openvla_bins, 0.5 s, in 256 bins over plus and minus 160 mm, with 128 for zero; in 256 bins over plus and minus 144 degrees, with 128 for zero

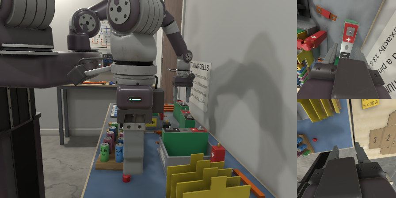R -27 95 355, -3 98 22, 10 22 -97, 54. L 172 4 1114, -4 98 21, 99 1 14, 56. Base. Camera 349, 3 -98 -21

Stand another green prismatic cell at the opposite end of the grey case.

128 128 128 128 128 128 146 127 149 133 128 128 128 152 128 128 128
